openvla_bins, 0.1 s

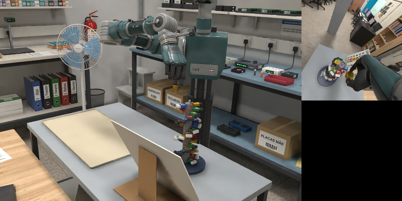R 94 -60 1076, -2 94 33, 31 32 -90, 13, tips 15 28 124, 16 66 125, 7 45 62, -10 42 56, -22 42 51. Base. Camera 1457, 2 -94 -33

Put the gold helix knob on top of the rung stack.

133 131 124 128 128 128 0 128 128 128 128 128 128 128 128 128 128 128 128 128 128 128 128 128 128
